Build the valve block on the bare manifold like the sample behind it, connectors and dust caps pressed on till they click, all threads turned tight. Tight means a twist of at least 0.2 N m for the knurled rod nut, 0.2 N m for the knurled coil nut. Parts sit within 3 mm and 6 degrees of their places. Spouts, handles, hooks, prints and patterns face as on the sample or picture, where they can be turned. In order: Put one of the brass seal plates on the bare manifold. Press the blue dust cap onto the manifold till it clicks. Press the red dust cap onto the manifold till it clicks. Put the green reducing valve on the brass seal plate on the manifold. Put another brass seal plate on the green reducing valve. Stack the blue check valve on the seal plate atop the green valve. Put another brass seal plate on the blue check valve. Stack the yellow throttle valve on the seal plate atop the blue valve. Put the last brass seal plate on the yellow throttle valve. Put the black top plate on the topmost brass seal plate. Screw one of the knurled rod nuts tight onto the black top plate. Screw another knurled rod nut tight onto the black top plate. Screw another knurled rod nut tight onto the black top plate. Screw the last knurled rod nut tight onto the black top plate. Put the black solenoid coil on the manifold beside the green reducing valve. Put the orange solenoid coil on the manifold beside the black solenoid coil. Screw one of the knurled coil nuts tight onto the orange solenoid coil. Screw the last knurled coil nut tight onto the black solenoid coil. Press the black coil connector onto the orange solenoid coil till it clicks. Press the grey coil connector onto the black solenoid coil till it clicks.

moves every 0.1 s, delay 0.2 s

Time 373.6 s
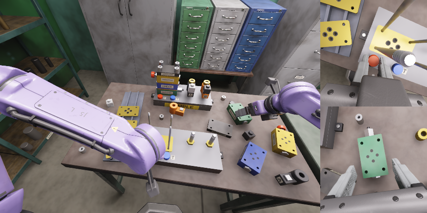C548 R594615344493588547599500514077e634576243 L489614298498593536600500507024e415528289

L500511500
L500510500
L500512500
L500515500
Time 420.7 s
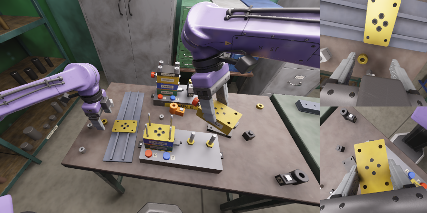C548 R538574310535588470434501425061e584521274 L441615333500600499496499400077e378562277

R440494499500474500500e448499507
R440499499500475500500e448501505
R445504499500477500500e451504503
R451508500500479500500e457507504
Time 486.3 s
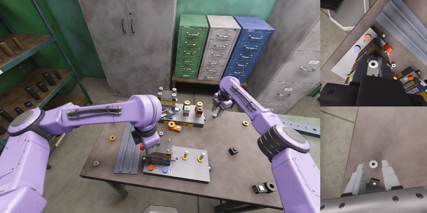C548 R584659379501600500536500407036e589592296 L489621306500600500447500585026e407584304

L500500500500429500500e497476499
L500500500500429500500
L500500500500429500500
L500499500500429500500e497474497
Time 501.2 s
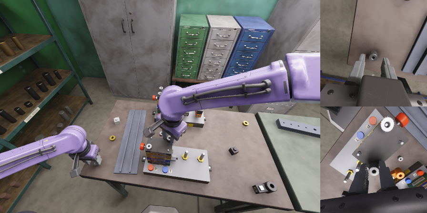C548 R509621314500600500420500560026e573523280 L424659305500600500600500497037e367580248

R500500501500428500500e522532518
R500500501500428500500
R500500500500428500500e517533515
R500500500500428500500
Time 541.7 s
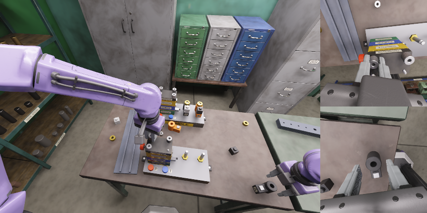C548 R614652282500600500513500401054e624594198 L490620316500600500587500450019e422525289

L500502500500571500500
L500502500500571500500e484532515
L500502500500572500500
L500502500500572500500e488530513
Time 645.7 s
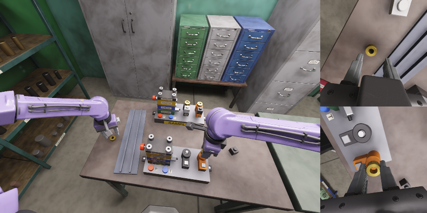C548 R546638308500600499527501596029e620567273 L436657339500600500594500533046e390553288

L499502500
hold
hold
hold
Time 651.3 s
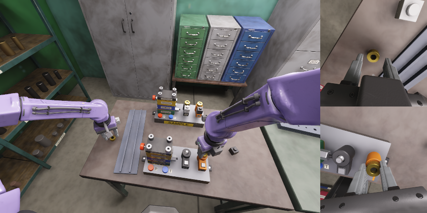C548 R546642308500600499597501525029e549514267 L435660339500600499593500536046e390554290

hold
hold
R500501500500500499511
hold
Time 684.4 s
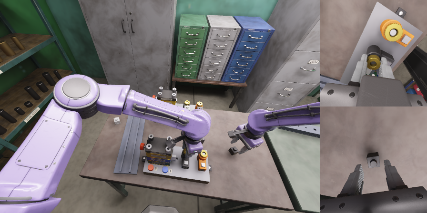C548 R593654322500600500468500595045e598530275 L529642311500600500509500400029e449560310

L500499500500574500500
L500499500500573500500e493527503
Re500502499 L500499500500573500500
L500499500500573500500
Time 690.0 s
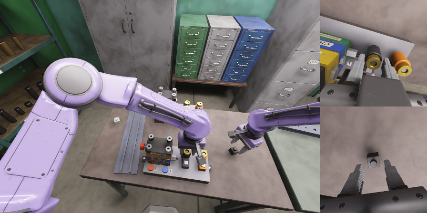C548 R593654322500600500468500595045e598530275 L529642311500600500600500507040e457544303

L500499500500430500500
L500499500500430500500e519480478
L500500500500433500500
L500500501500451500500
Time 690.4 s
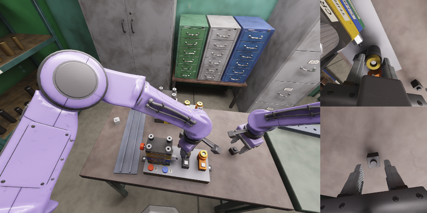C548 R593654322500600500468500595045e598530275 L529642310500600500565500576040e463537297

hold
hold
L500500500500497500460
hold
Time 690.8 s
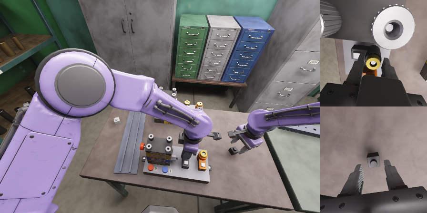C548 R593654322500600500468500595045e598530275 L528642311500600500519500598040e468532291

hold
hold
L500500500500504500500
L500500500500522500500e491505509
L500500500500543500500
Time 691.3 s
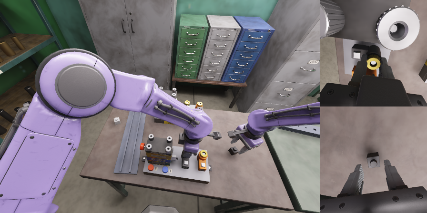C548 R593654322500600500468500595045e598530275 L529642311500600500518500598029e468532291

L500500500500559499500e480516521
L500500500500566499500
L500500500500568499500e478522524
L500500500500569500500
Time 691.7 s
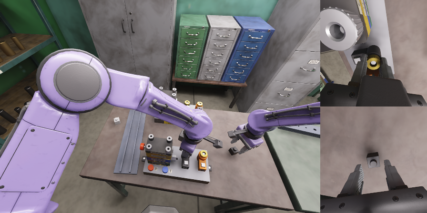C548 R593654322500600500468500595045e598530275 L529642310500600500560500580029e465535294

L500500500500569500500e481525521
L500500500500569500500
L500500500499569500500e481528518
L500500500499569500500
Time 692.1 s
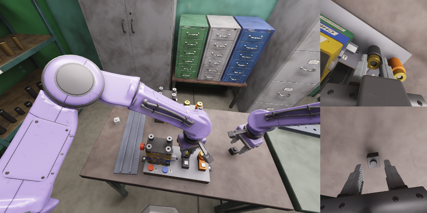C548 R593654322500600500468500595045e598530275 L529642310500600500599500515029e459542301

L500500500499569500500e484528515
L500500500500570500500
L500500500500570500500e488527511
L500500500500570500500
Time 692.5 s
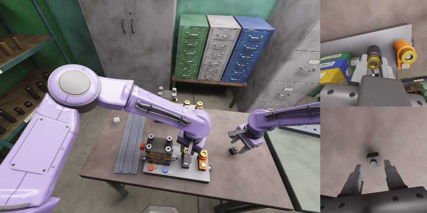C548 R593654322500600500468500595045e598530275 L529642310500600500581500442029e453550306

L500500500500569500500e489529509
L500500500500569500500
L500500500499569500500e491526506
L500500500499569500500e492526505
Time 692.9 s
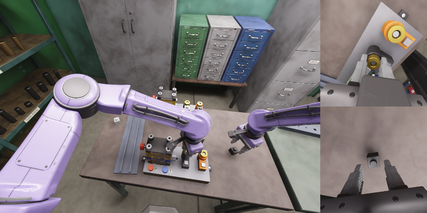C548 R593654322500600500468500595045e598530275 L528642311500600500517500401029e450558309

L500500500499569500500
L500500500500570500500e492527504
Re500500501 L500500500500570500500
L500500500500570500500
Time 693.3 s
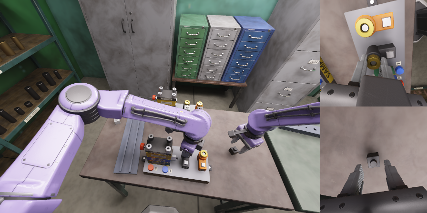C548 R593654322500600500468500595045e598530275 L528642311500600500443500418029e447566311

L500500500500570500500
L500500500500571500500e496521500
L500500499500570500500
L500500499500570500500e496523499
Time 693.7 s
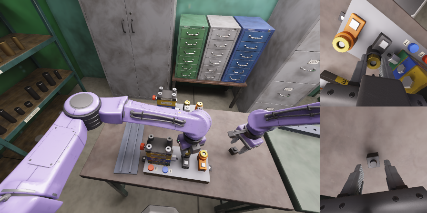C548 R593654322500600500468500595045e598530275 L529642311500600500402500481030e446575312

L500501499500571500500
L500501500500571500500e498526497
L500501500500571500500
L500501500500568500500e499522497
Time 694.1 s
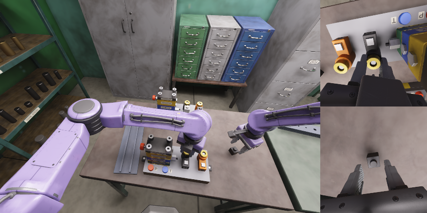C548 R593654322500600500468500595045e598530275 L529642311500600500417500556029e445581312

L500501500500555500500
L500501500500540500500
L500501500500523500500
hold
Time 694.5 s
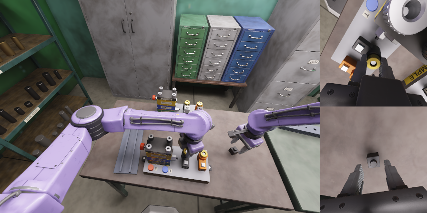C548 R593654322500600500468500595045e598530275 L529642311500600500472500596029e444588311

hold
L499500500500502500500
hold
hold
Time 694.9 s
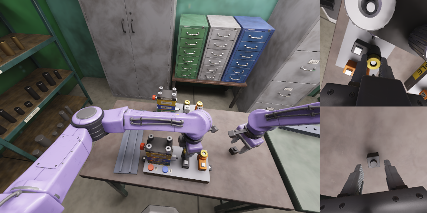C548 R593654322500600500468500595045e598530275 L529642311500600500486500599029e445589311

L499500500500519500500e501508498
L499500500500537500500
L500500500500551500500e502518495
L500500500500554500500
L500500500500546500500
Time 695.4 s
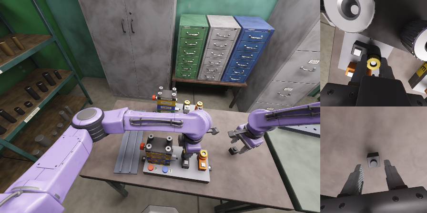C548 R593654322500600500468500595045e598530275 L528642311500600500501500600029e444591310

L500500500500535500500e501511497
L500500500500522500500
hold
hold
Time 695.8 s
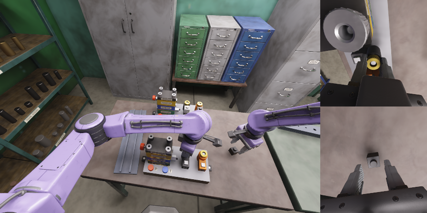C548 R593654322500600500468500595045e598530275 L528642311500600500551500586029e445596309

hold
hold
R499506500500501500500
R499513499500503500500
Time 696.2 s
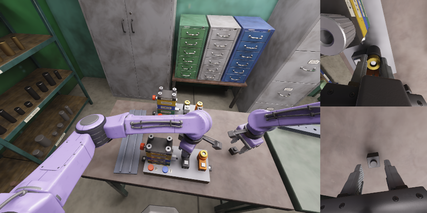C548 R593654322500600500468500595045e598530275 L529642311500600500558500581029e445596309

R499521499
R499524500
R500524500
R500520500
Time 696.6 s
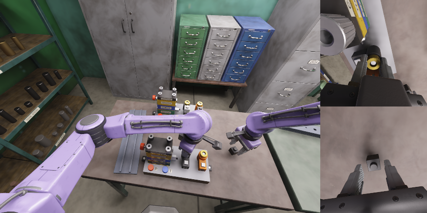C548 R593658322500600500471500596045e597532277 L529642311500600500558500581029e445596309

R500513500
hold
hold
R500500500500500500460 L500500500500501500511
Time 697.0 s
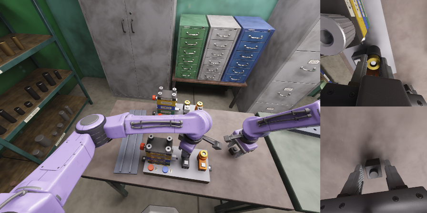C548 R593665322500600500471500596045e597536281 L528642311500600500558500581029e445596309

R500500500500500500460
R500500500500500500460
R500500500500500500490
R500500500500500500490 L500500500500497500500
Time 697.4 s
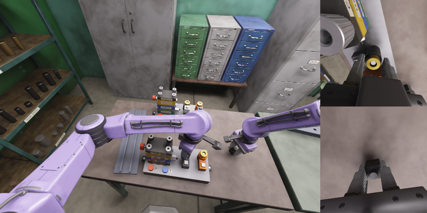C548 R593665322500600500471500596029e597536282 L529642311500600500559500581040e445596309

R500500500500500500490 L500499500500481500500
L500499500500462500500e499489503
L500498500500447500500
R499498500 L500497500500441500500e500483504
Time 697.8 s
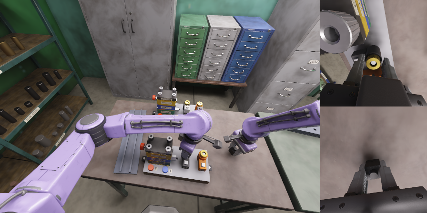C548 R593665322500600500471500596029e597536282 L529642311500600500550500586040e445596309

R497491499500498500500e501494494 L500497500500439500500
R494481497500496500500e501487488 L500495500500442500500
R485471492500490500500e498478482 L499487500500457500500
R476463488500484500500e495472478 L498475500
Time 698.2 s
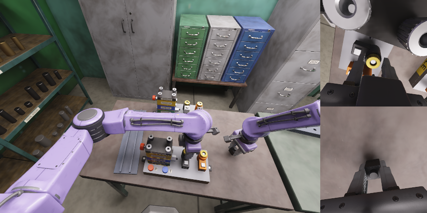C548 R592664322500600500470500595029e596536281 L529642311500600500488500599040e445591310

R468461484500479500500e493471476 L496458501500489500500
R465461483499477500500e493472475 L492443504500494500500
R464464482499476500500e493476475 L485436509500492500500
R464465482499475500500e495478475 L476437515500489500500
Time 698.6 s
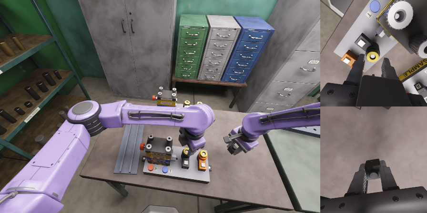C548 R584652318500600500454500589029e595528275 L528633311500600500459500591040e444583312

R464467482499475500500e496481475 L464447522500483500500
R464468483500476500500e498484476 L455460527500479500506
R464471483500476500500 L448477531500476500500
R464472483500476500500 L446491533499475500500
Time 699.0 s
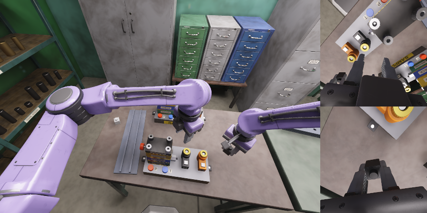C548 R573641312500600500431500572029e593520267 L520614316500600500447500585041e438570312

R464475483499476500500 L445503533499475500500
R465478483499476500500 L446511533499474501500e455505489
R465482483499476500500 L445518533500474501500e458509488
R465487482499476501500 L446523533500474501500e460514487
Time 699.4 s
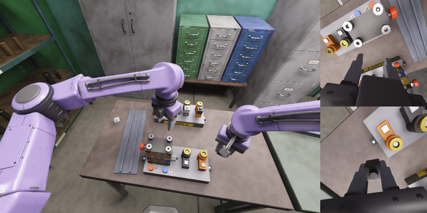C548 R561632307501600500414501551029e592516260 L502610327501600500426501567046e422565310

R465498483500476501500 L445527533500475501500e463514486
R467510484500478501500 L445530534500475501500e465517485
R475524488500483500500 L445533534500474500500
R485533492500489500500e481508531 L445536534500474500500
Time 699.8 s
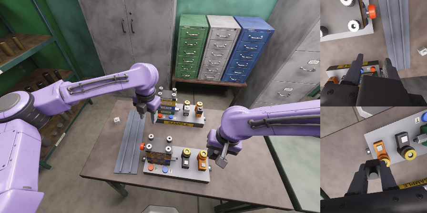C548 R550629301501600500404501526029e591514258 L485618337500600500410501543046e409569306

R493533496e483510528 L445538533500474500500
R497527498 L446539533500475501500
R500516499 L447540533501475501500
L447541532501475501500
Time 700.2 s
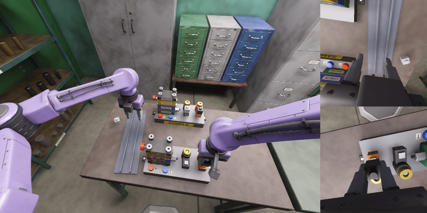C548 R545638298501600500401501514029e585516266 L467629348501600499401501515046e399574300

R500502500 L447542531501475500500e489516491
L449541531501476500500e493518493
L453538528500479500500
L460533524500482500500
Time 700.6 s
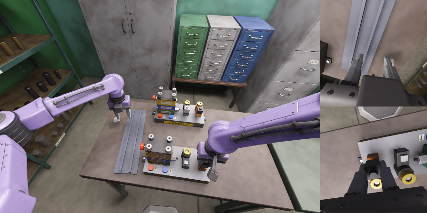C548 R545641298500600500401500514029e583517269 L450642359500600499401500486046e394579297

L470524519501486500500
L479516513501490501500
L489508508501494501500
L495504504
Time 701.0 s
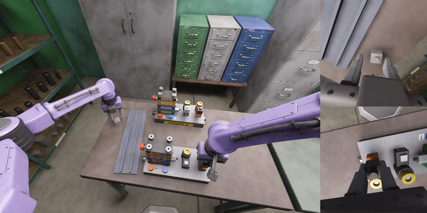C548 R545641298501600500401501514029e583517270 L437653366501600499406500467046e394584295

hold
hold
hold
R500503500
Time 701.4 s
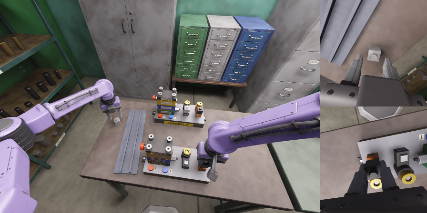C548 R545641298501600500401501514029e583517270 L435655368500600500407500463046e394584296

R501505500
R501508500
R501509500
R500509500
R500510500
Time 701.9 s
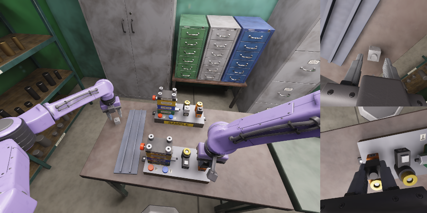C548 R545643299501600500401500514029e582518271 L435655368500600500407500463046e394584296

R501513501
R501516501
R501518501
R501518501
